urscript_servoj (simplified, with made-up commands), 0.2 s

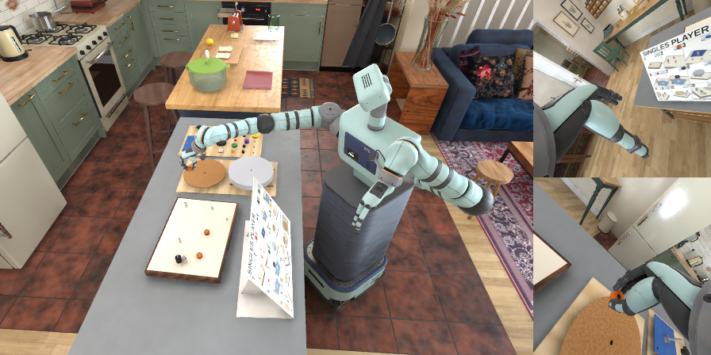R joints 82 48 -42 39 66 -89 74, 718 -435 130, 0 0 -100, 73 -68 0, 15, tips 13 25 104, 20 51 105, 5 55 105. L joints 114 89 -62 99 129 -118 87, 493 333 392, 0 -1 -100, -98 -20 0, 81, tips 13 10 103, 18 -89 104, 3 -90 105. Torso joints 211. Base. Camera 1071 666 1089, -42 -60 -68, -82 57 1
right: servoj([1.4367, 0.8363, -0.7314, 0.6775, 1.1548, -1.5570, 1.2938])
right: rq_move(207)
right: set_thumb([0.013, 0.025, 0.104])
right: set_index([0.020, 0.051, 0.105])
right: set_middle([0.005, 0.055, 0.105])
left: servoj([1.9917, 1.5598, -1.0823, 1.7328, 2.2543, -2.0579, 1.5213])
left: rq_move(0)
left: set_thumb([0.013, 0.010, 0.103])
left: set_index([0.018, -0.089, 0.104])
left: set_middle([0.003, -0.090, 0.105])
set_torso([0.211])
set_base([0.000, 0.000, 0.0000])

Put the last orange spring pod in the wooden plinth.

right: servoj([1.4546, 0.8120, -0.7397, 0.6221, 1.1421, -1.5309, 1.2716])
right: rq_move(254)
right: set_thumb([0.013, 0.030, 0.103])
right: set_index([0.020, 0.050, 0.105])
right: set_middle([0.005, 0.052, 0.104])
left: servoj([1.9823, 1.5477, -1.0839, 1.7154, 2.2425, -2.0500, 1.5091])
set_base([0.010, -0.004, 0.0579])
